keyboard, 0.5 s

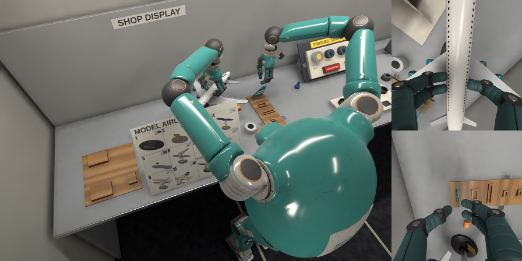R 309 795 921, 0 100 0, 34 0 -94, 17, tips 0 -17 145, 12 16 147, -12 17 146. L 49 774 810, -2 100 0, -82 -2 57, 31, tips 0 25 130, 12 -23 131, -12 -23 131. Base. Camera 930, -3 80 60, 100 3 0

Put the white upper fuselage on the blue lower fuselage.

L> f5 s2 x15
